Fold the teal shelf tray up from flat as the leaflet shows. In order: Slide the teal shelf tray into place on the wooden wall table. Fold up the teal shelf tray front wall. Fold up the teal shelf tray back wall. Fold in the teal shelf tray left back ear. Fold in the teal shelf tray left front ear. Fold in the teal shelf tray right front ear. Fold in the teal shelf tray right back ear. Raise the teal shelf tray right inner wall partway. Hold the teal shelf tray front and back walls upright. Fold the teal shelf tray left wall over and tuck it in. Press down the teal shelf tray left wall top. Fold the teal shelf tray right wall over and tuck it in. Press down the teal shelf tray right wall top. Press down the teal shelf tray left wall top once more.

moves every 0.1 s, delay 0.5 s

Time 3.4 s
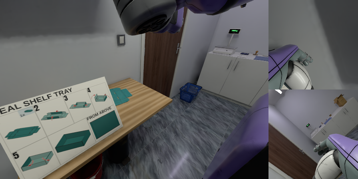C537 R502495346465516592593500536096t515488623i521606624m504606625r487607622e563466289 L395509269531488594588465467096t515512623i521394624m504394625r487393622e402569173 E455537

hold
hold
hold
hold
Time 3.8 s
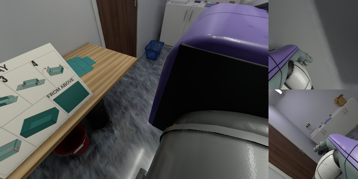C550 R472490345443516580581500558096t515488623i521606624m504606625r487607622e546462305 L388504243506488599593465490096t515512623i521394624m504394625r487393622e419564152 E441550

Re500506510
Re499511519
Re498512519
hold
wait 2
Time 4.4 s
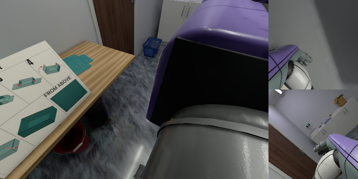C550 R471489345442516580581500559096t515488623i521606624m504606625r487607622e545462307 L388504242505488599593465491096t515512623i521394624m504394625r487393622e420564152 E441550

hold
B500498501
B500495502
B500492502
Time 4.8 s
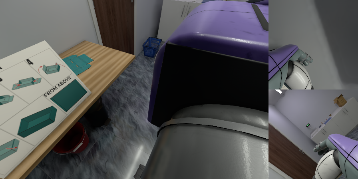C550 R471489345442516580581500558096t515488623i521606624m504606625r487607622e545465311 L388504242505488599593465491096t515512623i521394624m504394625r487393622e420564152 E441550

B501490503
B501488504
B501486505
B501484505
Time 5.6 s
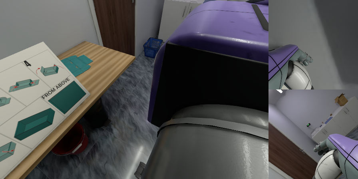C550 R471489345442516580581500558096t515488623i521606624m504606625r487607622e545465312 L388504242505488599593465491096t515512623i521394624m504394625r487393622e420564152 E441550

B502473509
B502471509
B502470510
B502468511
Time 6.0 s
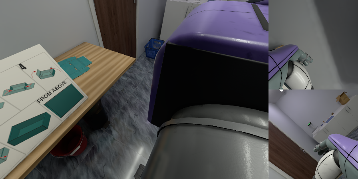C550 R471489345442516580581500558096t515488623i521606624m504606625r487607622e545465312 L388504242505488599593465491096t515512623i521394624m504394625r487393622e420564152 E441550

B502466511
B502465512
B502464512
B502463513
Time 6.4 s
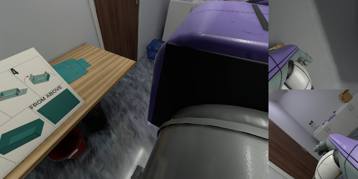C550 R471489345442516580581500558096t515488623i521606624m504606625r487607622e545465312 L388504242505488599593465491096t515512623i521394624m504394625r487393622e420564152 E441550

B503461513
B503460513
B503459513
B502459514
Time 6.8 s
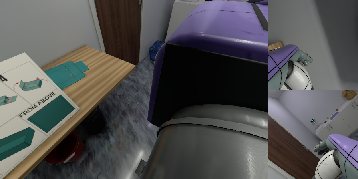C550 R471489345442516580581500558096t515488623i521606624m504606625r487607622e545465311 L388504242505488599593465491096t515512623i521394624m504394625r487393622e420564152 E441550

B503459514
B503458514
B503458514
B502458514
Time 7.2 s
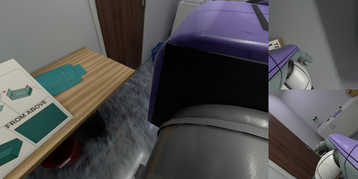C550 R471489345442516580581500558096t515488623i521606624m504606625r487607622e545465311 L388504242505488599593465491096t515512623i521394624m504394625r487393622e420564152 E441550

B502459514
B503458514
B503459514
B503460513
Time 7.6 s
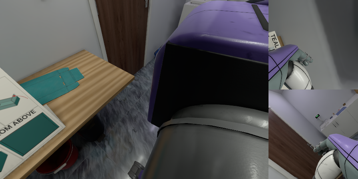C550 R471489345442516580581500558096t515488623i521606624m504606625r487607622e545465311 L388504242505488599593465491096t515512623i521394624m504394625r487393622e420564152 E441550

B503461513
B503462513
B502463512
B502463512
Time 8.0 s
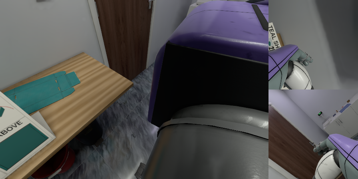C550 R471489345442516580581500558096t515488623i521606624m504606625r487607622e545465312 L388504242505488599593465491096t515512623i521394624m504394625r487393622e420564152 E441550

B502465512
B502466512
B502468511
B502470510
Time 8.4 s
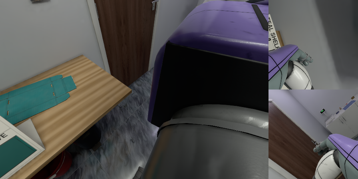C550 R471489345442516580581500558096t515488623i521606624m504606625r487607622e545465312 L388504242505488599593465491096t515512623i521394624m504394625r487393622e420564152 E441550

B502471509
B502473509
B501475508
B501477508
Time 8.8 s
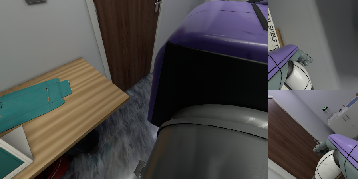C550 R471489345442516580581500558096t515488623i521606624m504606625r487607622e545465311 L388504242505488599593465491096t515512623i521394624m504394625r487393622e420564152 E441550

B501480507
B501482506
R499500499 B501483505
B501485505
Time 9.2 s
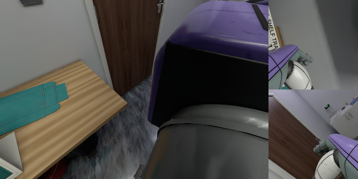C550 R471489345442516580581500558096t515488623i521606624m504606625r487607622e545465311 L388504242505488599593465491096t515512623i521394624m504394625r487393622e420564152 E441550

B501488504
B501491503
B500493502
hold
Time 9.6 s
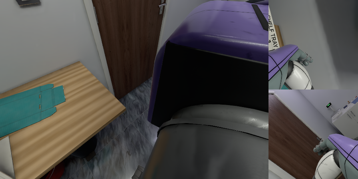C550 R471489345442516580581500558096t515488623i521606624m504606625r487607622e545465311 L388504242505488599593465491096t515512623i521394624m504394625r487393622e420564152 E441550

B500498501
hold
hold
hold
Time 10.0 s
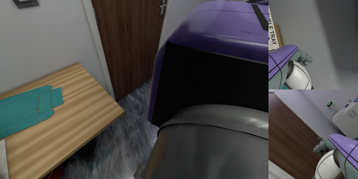C550 R471490345442516580581500559096t515488623i521606624m504606625r487607622e545465311 L388504242505488599593465491096t515512623i521394624m504394625r487393622e420564152 E441550

hold
E501500
E513499
E538497
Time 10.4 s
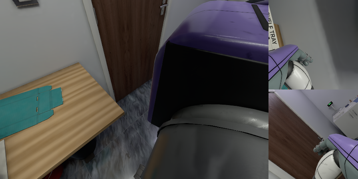C550 R471489345442516580581500559096t515488623i521606624m504606625r487607622e545465311 L388504242505488599593465491096t515512623i521394624m504394625r487393622e420564152 E441550

E571495
E605493
E630491
E643490
E642490
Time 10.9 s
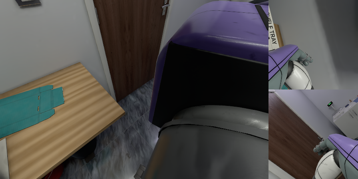C550 R477490346446516583584500555096t515488623i521606624m504606625r487607622e549465309 L388504248510488599593465486096t515512623i521394624m504394625r487393622e416564156 E443550

E625491
E597493
E560496
hold
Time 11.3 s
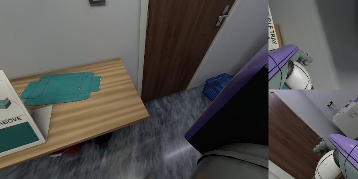C548 R534490343491516598600500509096t515488623i521606624m504606625r487607622e580466277 L410505298555488583575465445096t515512623i521394624m504394625r487393622e391565204 E471548

hold
hold
hold
hold
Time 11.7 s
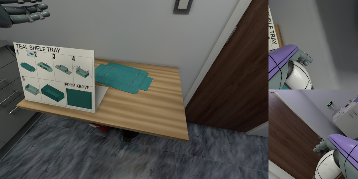C546 R581491315536516592593500464096t515488623i521606624m504606625r487607622e593467236 L450506330586488549543465417096t515512623i521394624m504394625r487393622e391565254 E498546

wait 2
R501501500500500501500
R502505501499499503500
R505512503498499507500e506504498
R507519504497499511500e509506497
R508525505496498516500e513510496
R508532506496497520500e517513495
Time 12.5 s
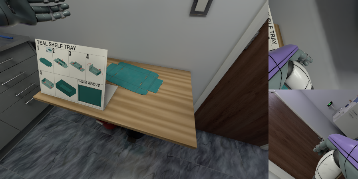C546 R585491312540516590592500460096t515488623i521606624m504606625r487607622e593467232 L454506332588488546539465415096t515512623i521394624m504394625r487393622e392565259 E500546

R507539507495496525500e520517494
R503543507495495530500e523520493
R496547507496495535500e525524493
R489548506497495539500e526529494
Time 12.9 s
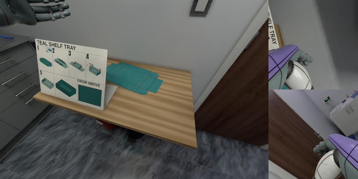C546 R587497313536524590592510461096t515488623i521606624m504606625r487607622e597469231 L454505332588488546539465415096t515512623i521394624m504394625r487393622e392565259 E500546

R481546507498496543500e526533494
R472541508500496547500e526537495
R464535509501498552500e526542496
R459524510502499555500e523545498
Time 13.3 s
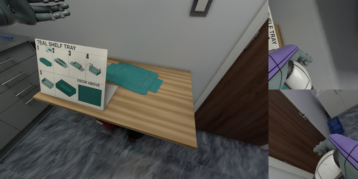C546 R588515316517540590583543465096t515488623i521606624m504606625r487607622e606478229 L454506332588488546539465415096t515512623i521394624m504394625r487393622e392565259 E500546

R456512512503501558500e521550500
R459499515503503560500e519554502
R463489518502506564500e516558504
R473480522501509564500e511558507
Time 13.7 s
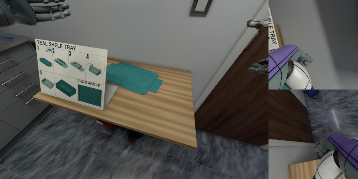C546 R577534319484542589542585468096t515488623i521606624m504606625r488607622e617493227 L454506332588488546539465415096t515512623i521394624m504394625r487393622e392565259 E500546

R485477526500512565500e506563510
R498479530497514564500e501563513
R508487533494516564500e495562517
R514499536490517562500
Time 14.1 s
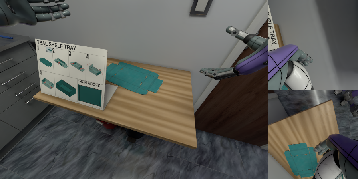C546 R558536325462513592461587471096t515488623i521606624m504606625r488607622e625514228 L454506332588488546539465415096t515512623i521394624m504394625r487393622e392565259 E500546

R517515536485518557500
R515530536481518555500
R507546532477517550500
R496559527474515545500e471547524
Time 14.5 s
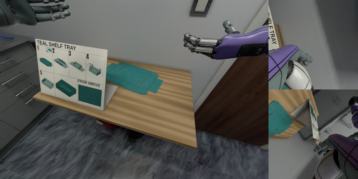C546 R555526337482488598403517484096t515488623i521606624m504606625r488607622e625539233 L454506332588488546539465415096t515512623i521394624m504394625r487393622e392565259 E500546

R484566521471513540500
R475565514470512536500
R473553509472512531500e468527526
R473540506476512527500e470519526
